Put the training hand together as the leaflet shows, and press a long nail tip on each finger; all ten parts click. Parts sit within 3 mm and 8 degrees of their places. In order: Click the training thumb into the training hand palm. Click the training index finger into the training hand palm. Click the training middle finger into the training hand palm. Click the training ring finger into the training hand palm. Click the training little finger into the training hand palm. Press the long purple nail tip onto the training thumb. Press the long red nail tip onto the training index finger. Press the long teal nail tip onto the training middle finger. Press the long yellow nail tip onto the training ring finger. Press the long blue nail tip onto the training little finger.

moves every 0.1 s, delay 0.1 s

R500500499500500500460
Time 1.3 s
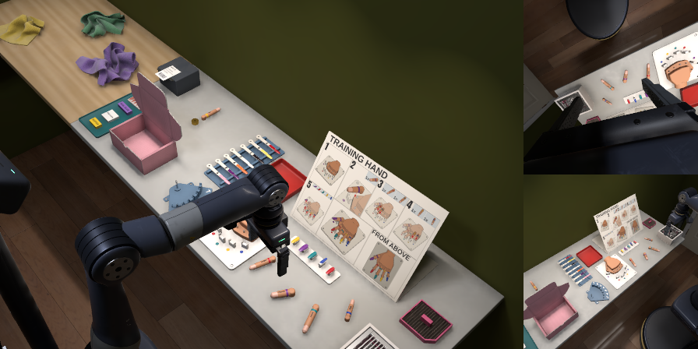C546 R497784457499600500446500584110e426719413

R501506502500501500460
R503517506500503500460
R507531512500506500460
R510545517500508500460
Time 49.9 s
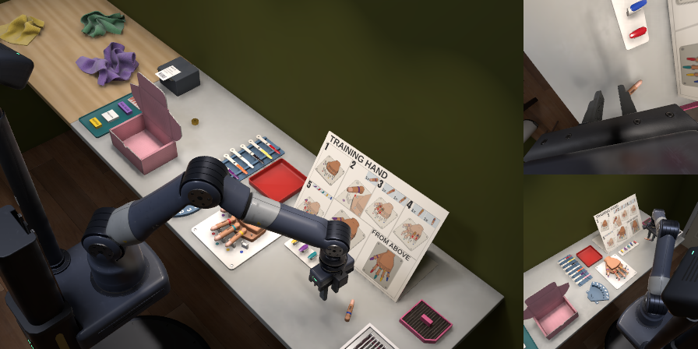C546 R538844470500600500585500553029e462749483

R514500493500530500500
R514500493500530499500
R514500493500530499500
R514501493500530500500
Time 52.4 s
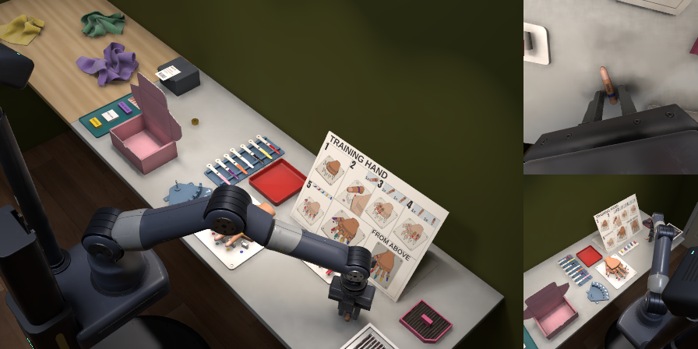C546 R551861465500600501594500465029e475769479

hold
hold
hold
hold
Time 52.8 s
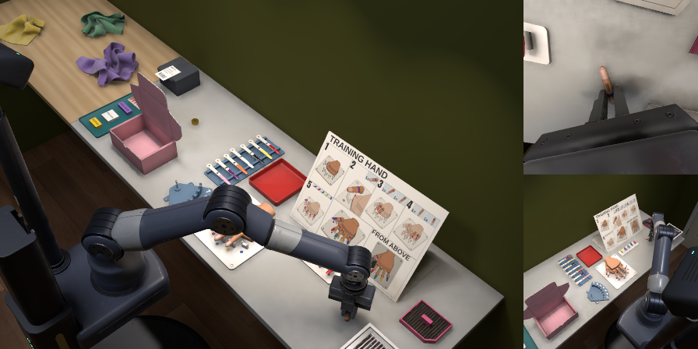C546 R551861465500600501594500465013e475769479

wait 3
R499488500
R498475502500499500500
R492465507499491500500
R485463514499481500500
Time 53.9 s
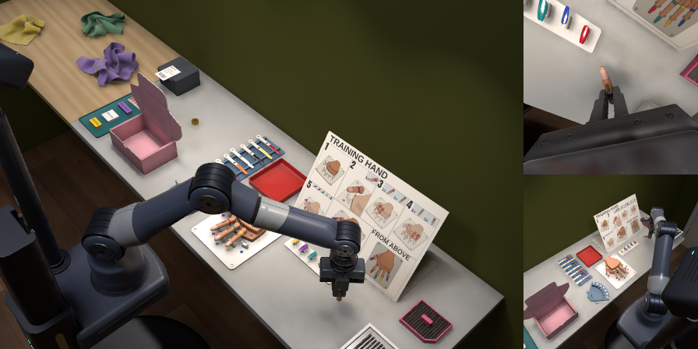C546 R543845473500600500600500501012e466753484

R474499522500469500500
R474499522500469500500
R475499522500469501500
R475499523500469501500
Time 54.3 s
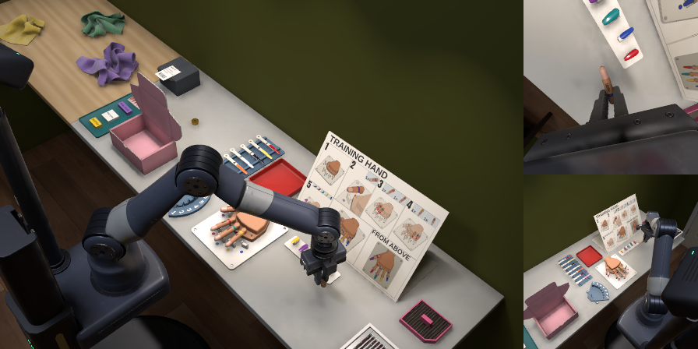C546 R531845483500600500588500547012e458744489

R474500523500468500500
R474499523500468500500
R474499522500469501500
R474499523500469501500
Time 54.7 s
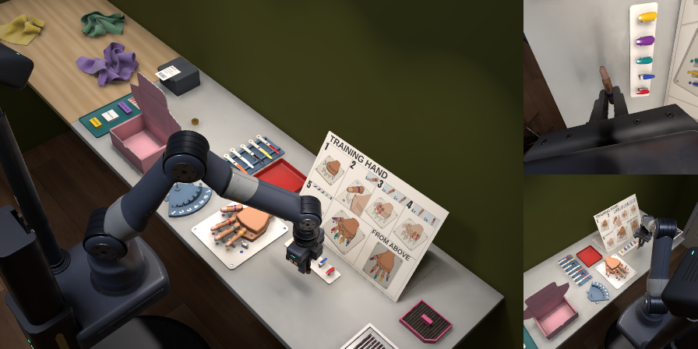C546 R522845491500600500562500579012e451738494

R474500523500469500500
R474500523500468500500
R474499522500469500500
R474499523500468500500
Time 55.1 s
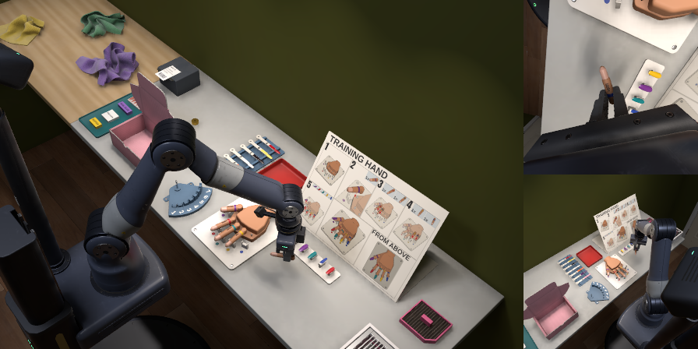C546 R509845502500600500513500599012e444733498

R475499522500469501500
R475499523500469501500
R475500522500469500500
R474500522500469500500
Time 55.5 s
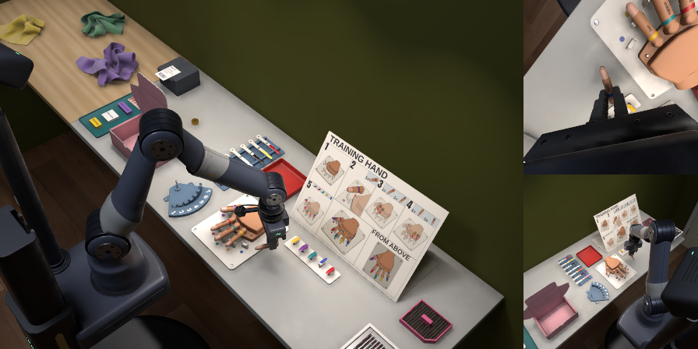C546 R498845512499600500465500594012e437729502

R474499522500469500500
R476500521500470500500
R480505518500475501500
R484510514500481501500
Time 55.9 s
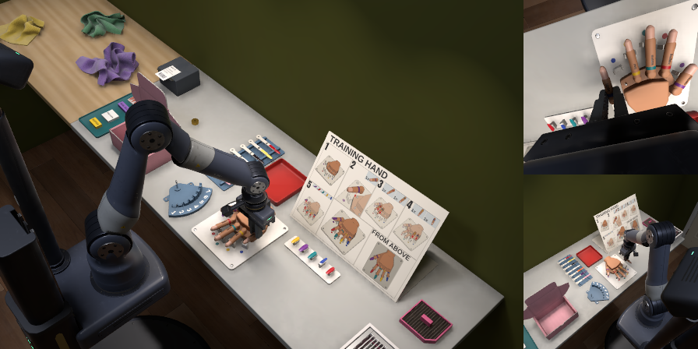C546 R489845521500600499431501572012e430726505

R491511508501489500500
R496509503
R499506500500499500500
hold
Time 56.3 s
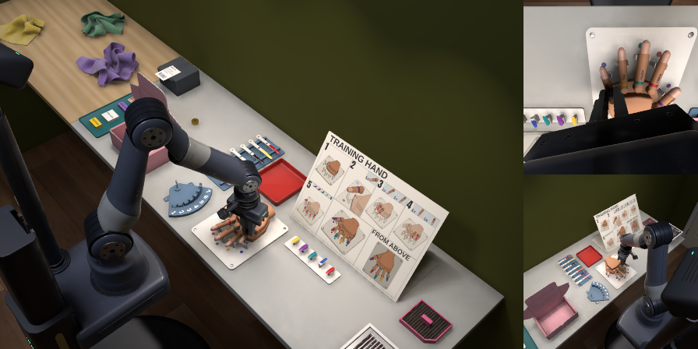C546 R483849526500600500415500553012e431727507

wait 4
R500499499
hold
hold
hold
R500500500
hold
hold
hold
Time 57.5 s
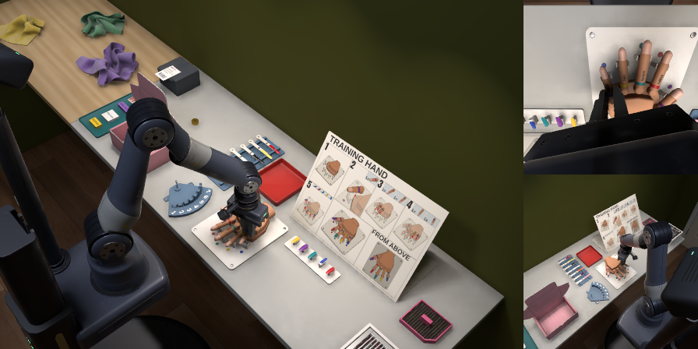C546 R483850526500600500415500553012e431727508

R500503498
R500506498
R500508499
R500508499
R500509499500499500500
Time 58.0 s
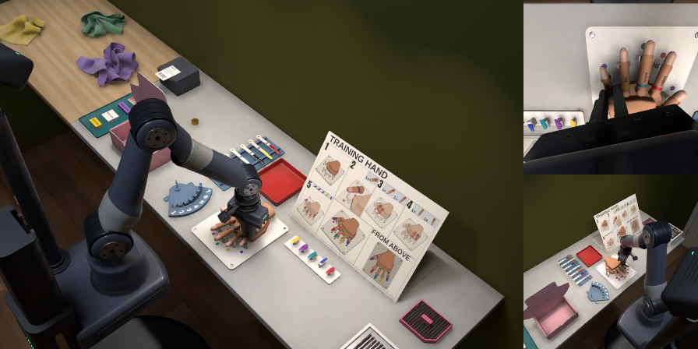C546 R483852525500600500415500553012e433728508

R500509499
R499508500
R499509500
R500511500
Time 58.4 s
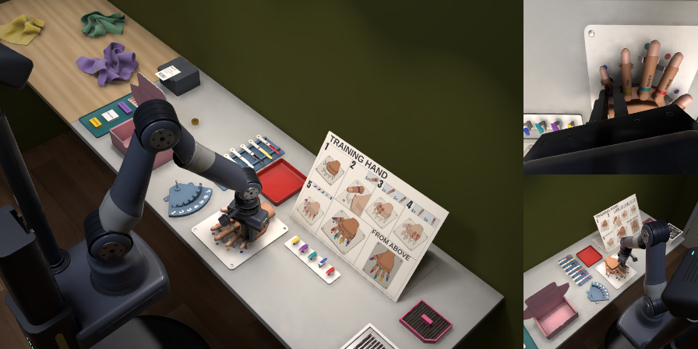C546 R483855525500600500415500552012e435729509

R500512500
hold
hold
R500507500
R500502500
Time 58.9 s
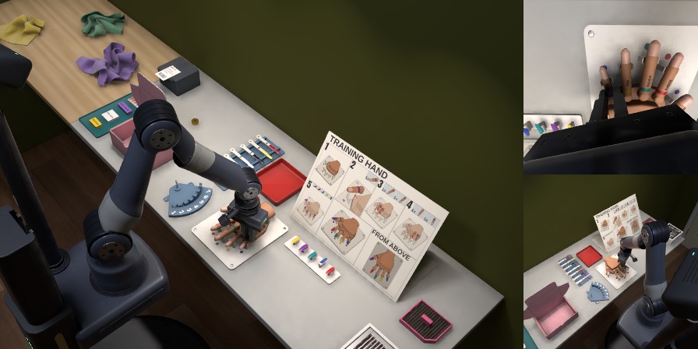C546 R483855525500600500415500552012e436729509

R499501500
hold
hold
R500501500501500500510
R500501500501500500505
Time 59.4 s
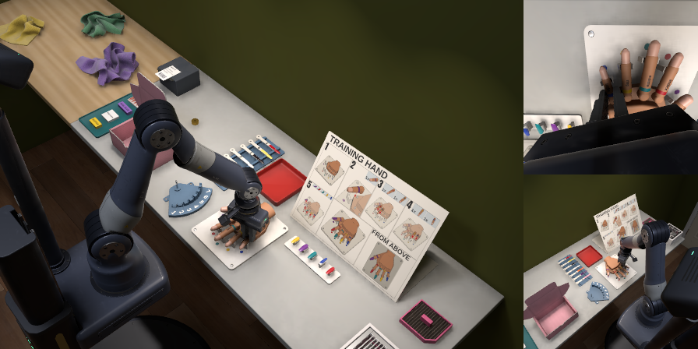C546 R483855525500600499415500552012e435729509

hold
R499500499500500500500
hold
hold
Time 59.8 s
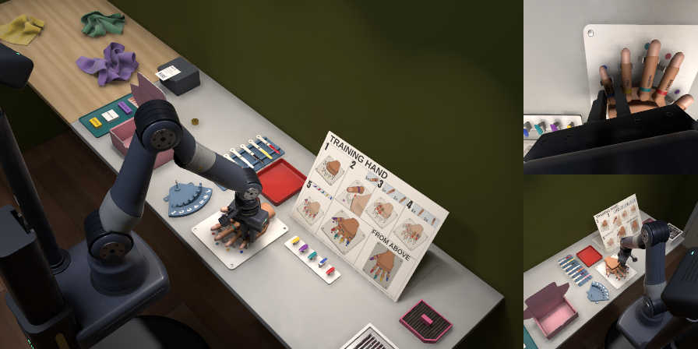C546 R483855525499600500415500553017e435729509

hold
R501489500
R505480499500501500507
R521479495500505500500
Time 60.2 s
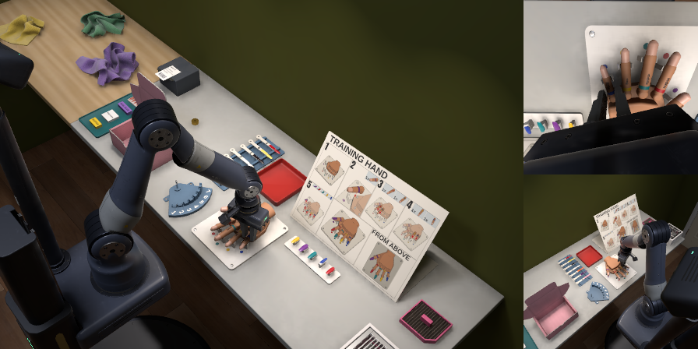C546 R484852525499600500415500553018e434729508

R539483492500509500500
R551491490500511500500
R556497489500512500500
R556500488500512499500
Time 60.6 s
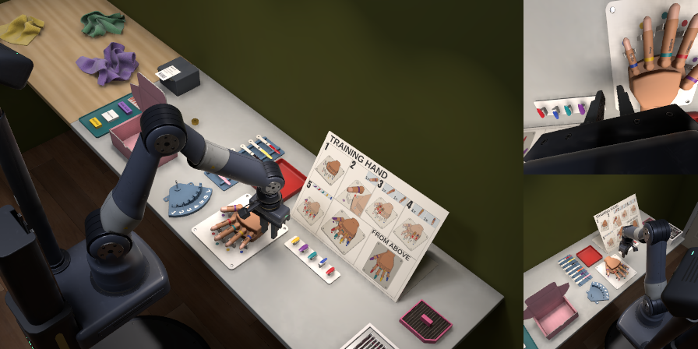C546 R501846522499600500423499564024e439731506

R553502489500511499500
R541508492500509499500
R528514494500506499500
R513514497500503499500
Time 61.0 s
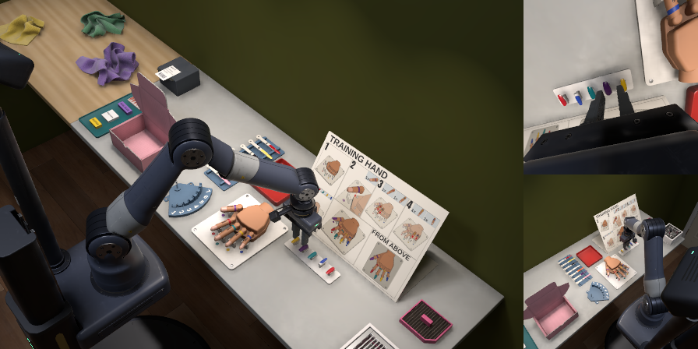C546 R522849518499600500433500575024e453741506

R503510499
hold
hold
hold
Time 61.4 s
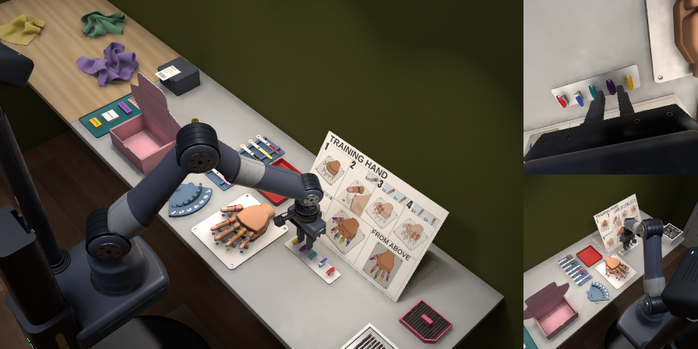C546 R524852518500600500435500576024e457744506

R499500500
hold
R499500500
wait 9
R499504500
R499508501
R499509501
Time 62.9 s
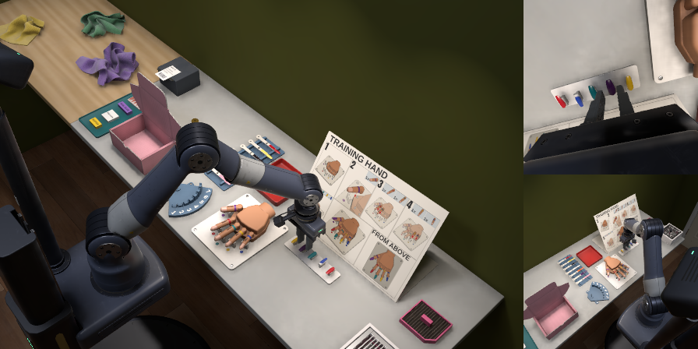C546 R524853518500600500435500576024e457744506

R499508500
R499505500
R500502500
hold
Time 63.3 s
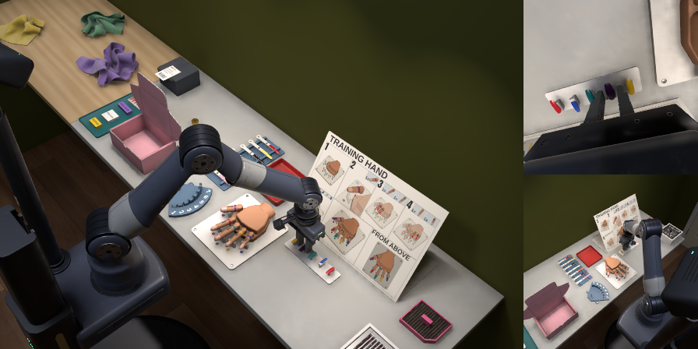C546 R524857518500600500435500576024e459746506

hold
R499499499500500500494
hold
hold
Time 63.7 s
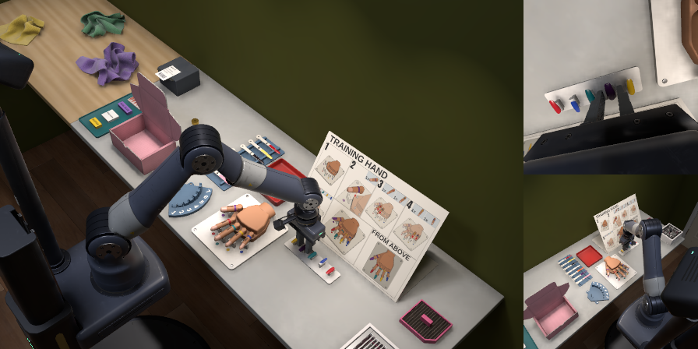C546 R524857518500600500435500576020e459746506

R499499500500500500494
hold
R499499500500500500494
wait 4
R499488500500500500507
R497478502
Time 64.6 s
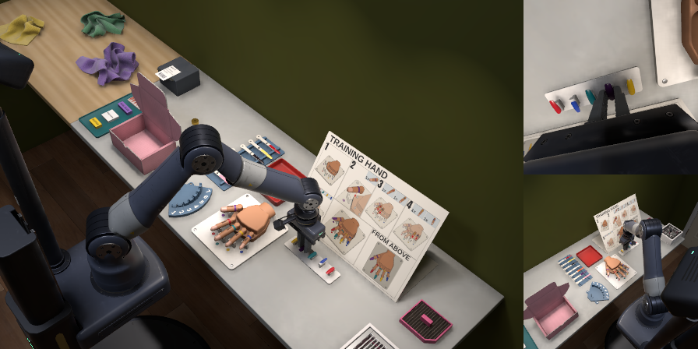C546 R524857518500600500435500576015e459746506

R483471509500504500500
R467476517500509500500
R455485524501512500500
R449495528501514500500
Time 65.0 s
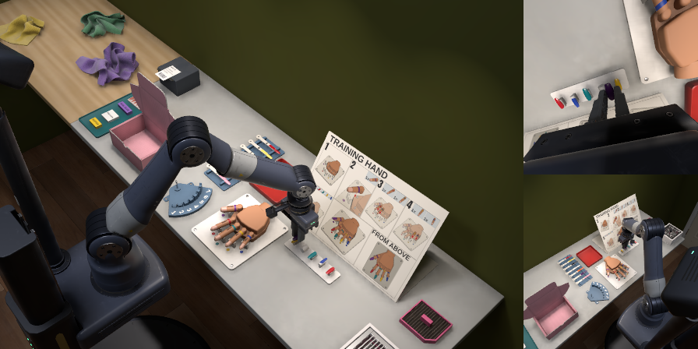C546 R517847522500600500440500580015e450738507

R447499529500515500500
R446499530501515500500
R445500529501514501500
R446500529501514501500
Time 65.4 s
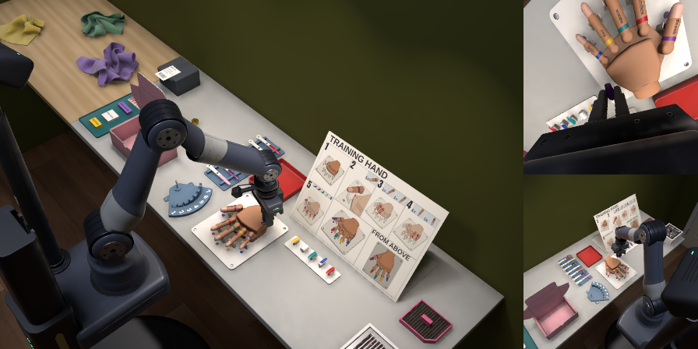C546 R494846535501600500458501591015e436730511

R447499529501515500500
R449500528501514500500
R458502523501511501500
R469504517501508501500
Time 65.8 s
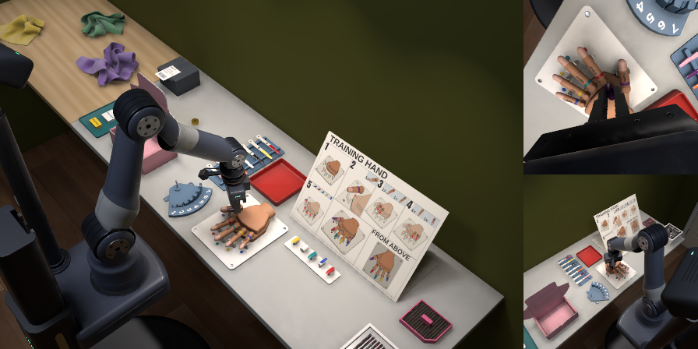C546 R471846547502600500479500598015e423725514

R483507509501505501500
R494508503
R499505501
R500501500500500500500
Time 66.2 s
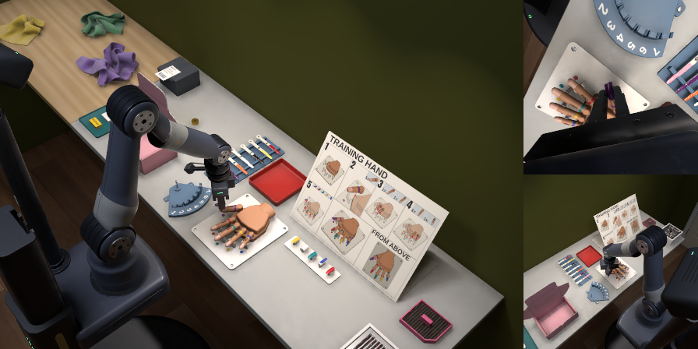C546 R462848552501600500487500599015e421725517

hold
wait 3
R501500499
hold
hold
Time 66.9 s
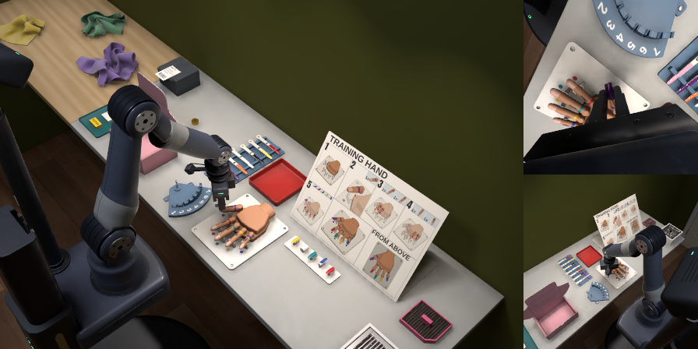C546 R462849552501600500487500599015e421725517

hold
R500500500500500500504
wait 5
R500502498497500500500
R500506497495500500500
R500507498496500500500
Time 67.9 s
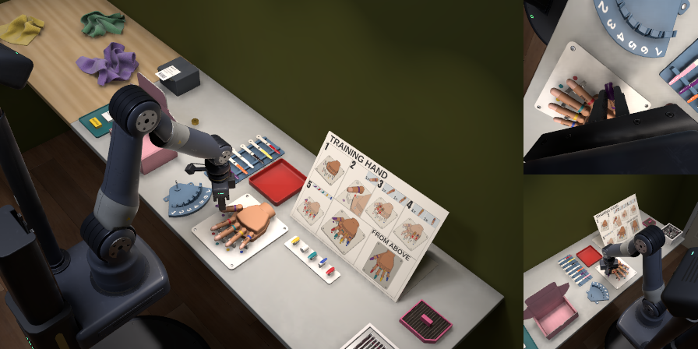C546 R463850551501600498487502599015e422726518

R500506499
R500506499
R499507499
R499507499
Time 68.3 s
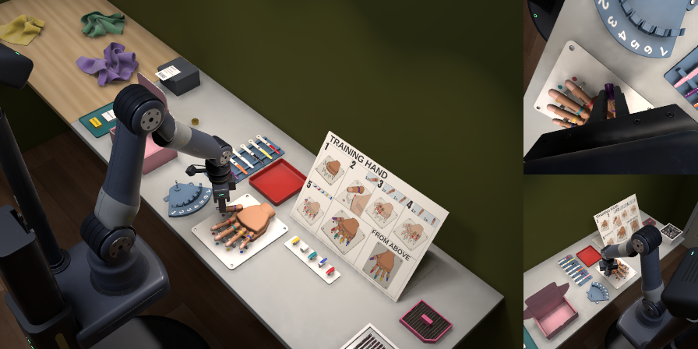C546 R463852551501600495487505599015e424727520

R499509499
hold
R500507499
R500504499
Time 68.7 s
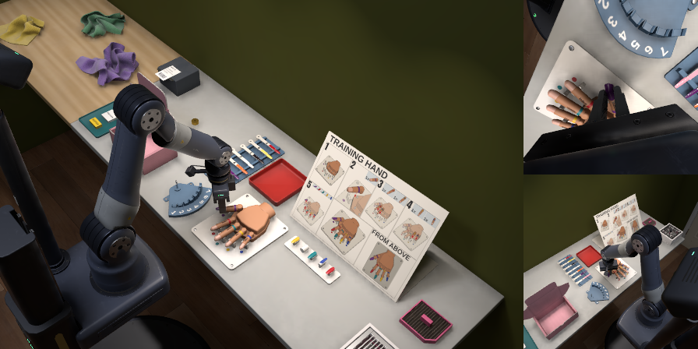C546 R463853551501600495487505599015e424727520

R500501499
R499500499
hold
hold
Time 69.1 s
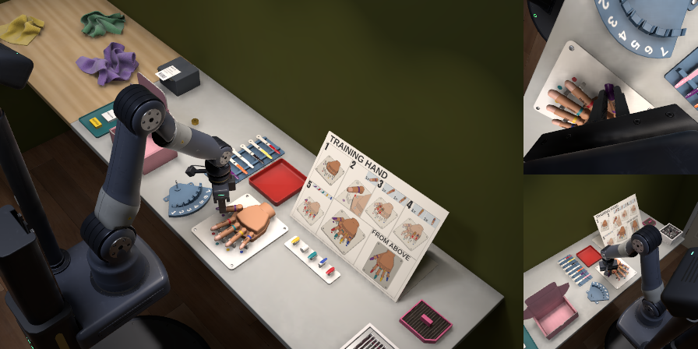C546 R463853551501600495487505599015e424727520

R500500499500500500510
R500500499500500500505
hold
hold
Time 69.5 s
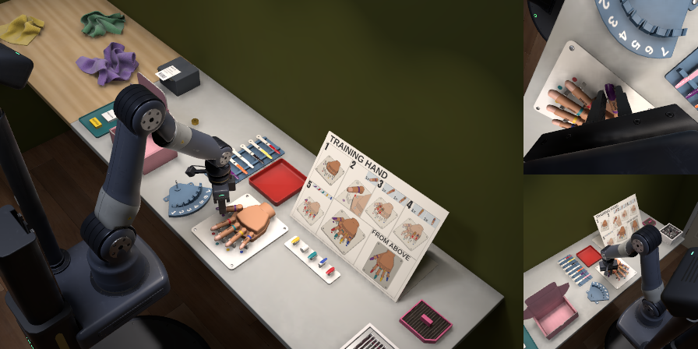C546 R463853551501600495487505599020e424727520

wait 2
R503489497
R510479492500498500500
R528482480500494500500
R545492469500491501500
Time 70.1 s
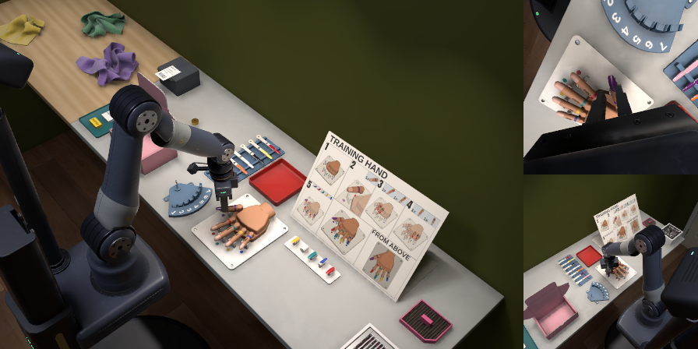C546 R466847549501600495485505599020e422726517

R553498463500489501500
R554500462501488500500
R554501461501489500500
R554500461500489499500
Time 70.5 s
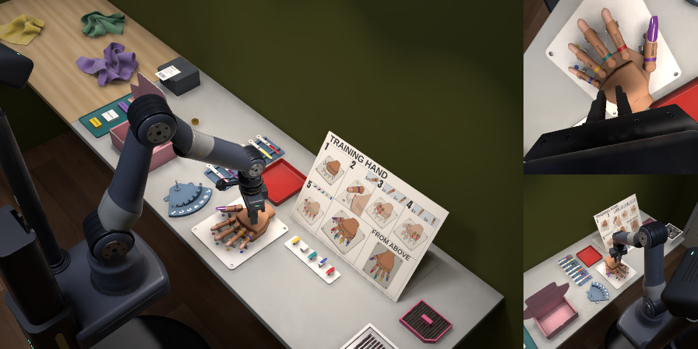C546 R489846534500600497469502595020e432728512

R554500462500488499500
R555500462500488500500
R555500462500489500500
R555500461500489500500
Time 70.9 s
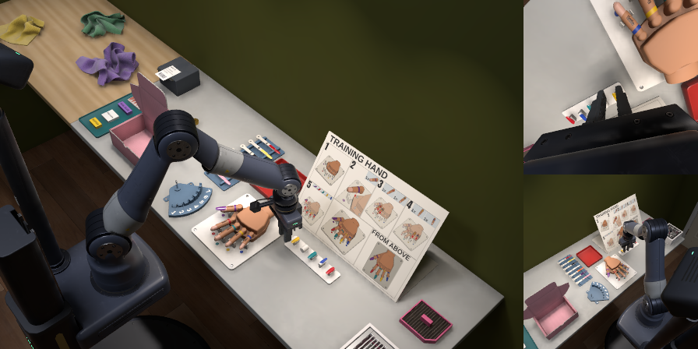C546 R512846518500600499453501588020e445735506

R554500461500489500500
R550502464500489499500
R542507471500491499500
R531512478500493500500
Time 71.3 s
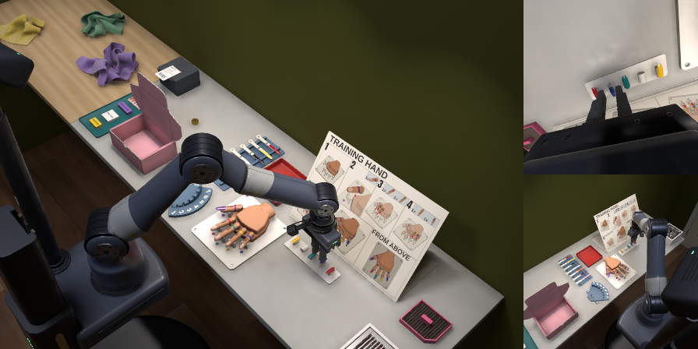C546 R535847502500600500439500579020e460746499

R516513489
R505512496500499499500
R500506500
hold
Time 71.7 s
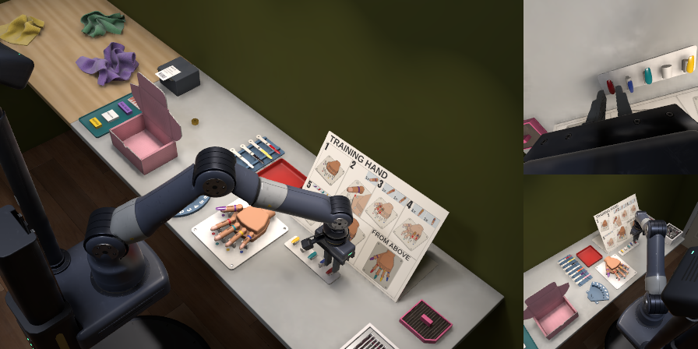C546 R542852497500600500435500576020e467754496

hold
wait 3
R498499501
hold
hold
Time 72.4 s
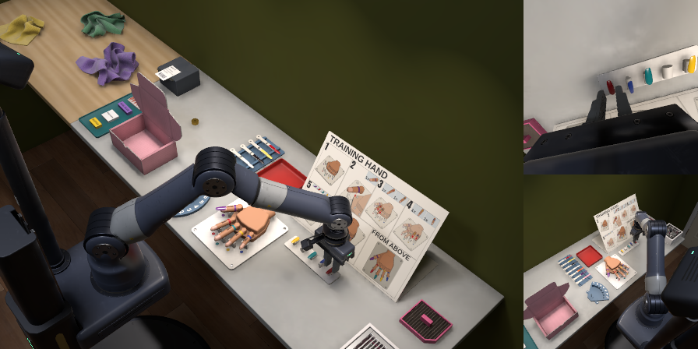C546 R542852498500600500435500576020e467754496

hold
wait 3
R500504500500499500500
R500508500
R499508500
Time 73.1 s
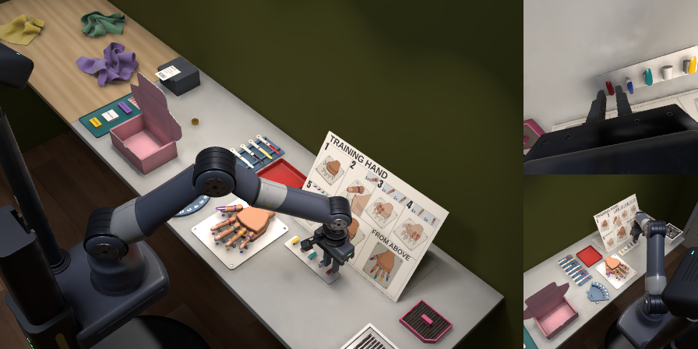C546 R542854498500600500435500576020e467754496

R499506500
R499505500
hold
hold
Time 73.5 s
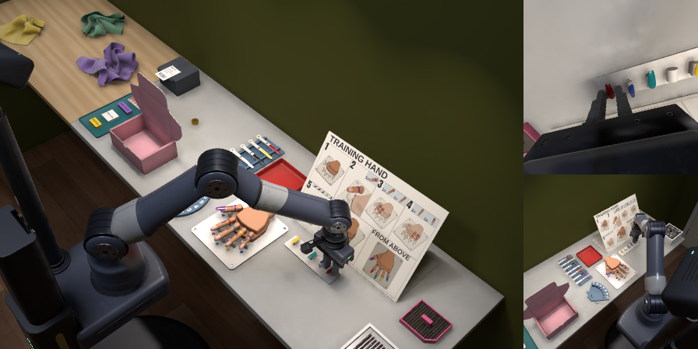C546 R542857498500600500435500576020e468756496

R499499500500500500494
hold
R499500500500500500495
hold
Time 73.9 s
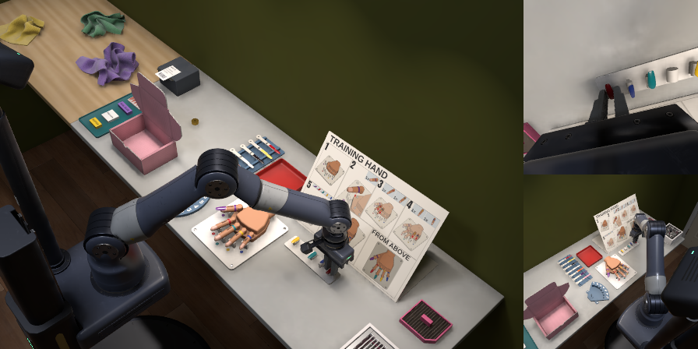C546 R542857498500600500435500576012e468756496

R499500500500500500496
hold
R499500500500500500496
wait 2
R499500500501500500510
R499500500501500500507
R499499500500500500500
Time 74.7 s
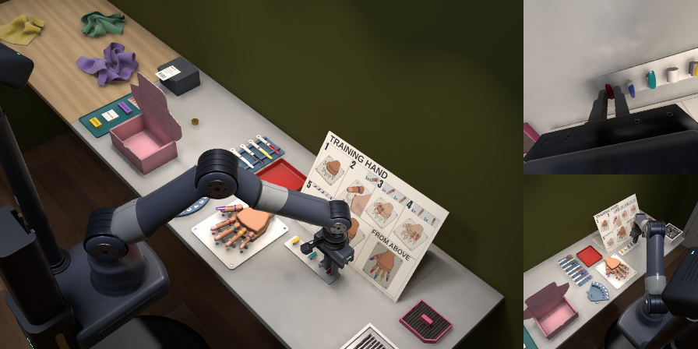C546 R542857498500600500435500576020e468756496

hold
hold
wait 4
R500500500502500502500
R500500500504499504500
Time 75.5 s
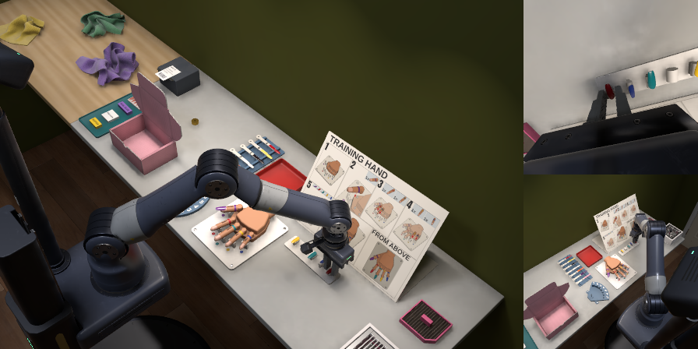C546 R542857498500600500435500576019e468756496

hold
hold
R498499500501500500500
R499499500501500500494
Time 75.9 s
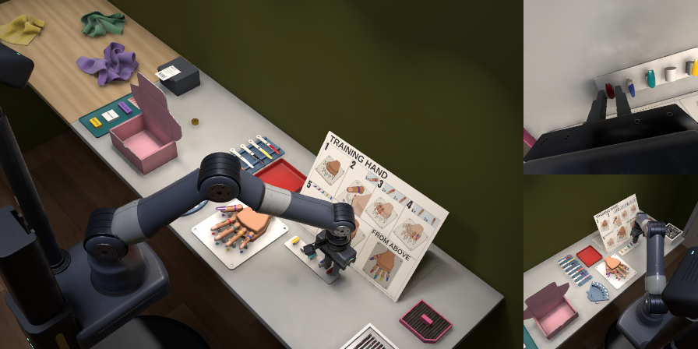C546 R542857498496600504434495575019e470758495

R499499499
R499499500500500500494
R499499500500500500496
hold
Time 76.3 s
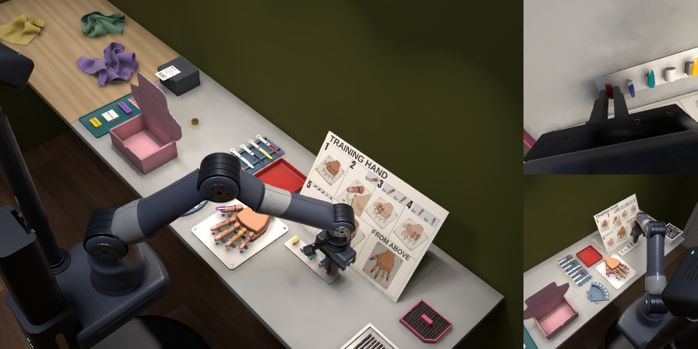C546 R542856498496600505434494575012e470758495

R499500500500500500496
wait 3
R499490499500501500507
R497479500
R484473505499501500500
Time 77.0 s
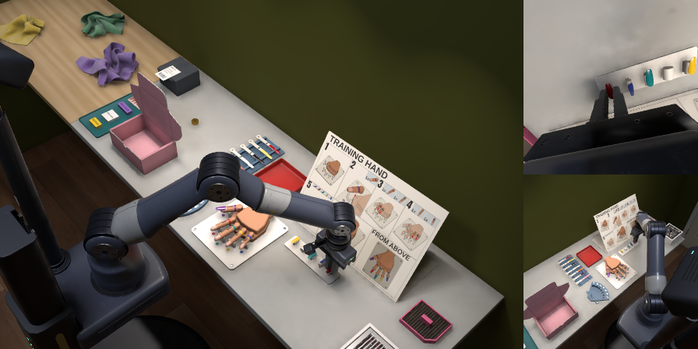C546 R542854498496600505435494576012e469757495

R468475513499502500500
R455484519499503499500
R448495521500503499500
R445499522500503500500
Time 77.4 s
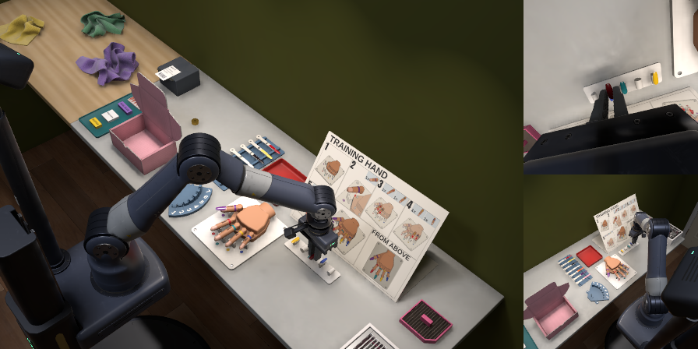C546 R527846504498600503437496578012e459745497

R445499523499503500500
R444499523499503500500
R445499523500504500500
R445499523500504500500
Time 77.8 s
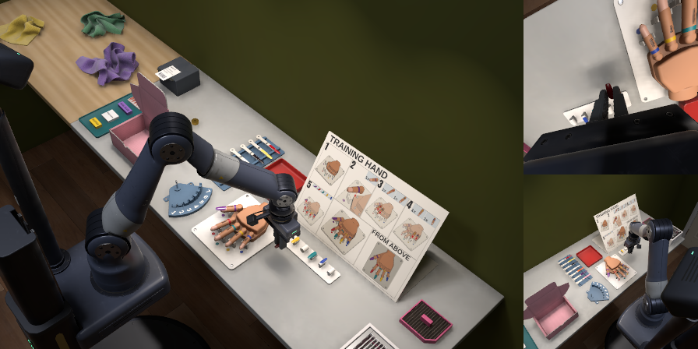C546 R503846514499600502441498581012e443733502

R445499523500503500500
R446500523500503500500
R445500523499503500500
R446499522499503501500
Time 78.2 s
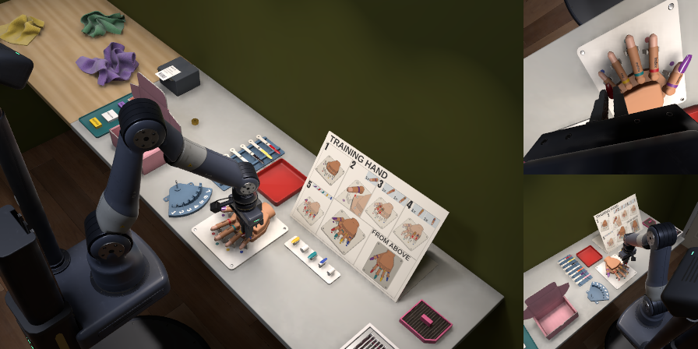C546 R479846524500600501445499584012e428725505

R449500521500503501500
R459503518500503500500
R470506513500502500500
R483508508
